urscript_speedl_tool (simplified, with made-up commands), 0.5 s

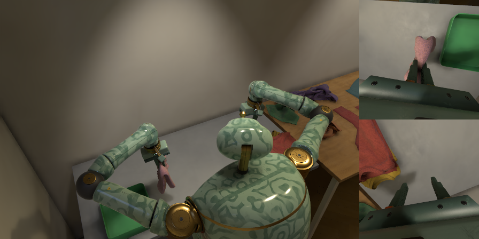R 289 941 1065, -17 98 -3, -94 -17 -31, 60. L -135 936 810, 16 98 8, -95 17 -27, 10. Base. Camera 1152, -4 64 77, 100 6 0

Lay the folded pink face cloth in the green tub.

right: speedl(in_tool([0.000, 0.000, 0.000, 0.00, 0.00, 0.00]), a=5)
right: rq_move(115)
left: speedl(in_tool([0.041, 0.099, -0.017, 0.08, -0.02, -0.01]), a=5)
left: rq_move(243)
set_base([0.000, 0.000, 0.000])
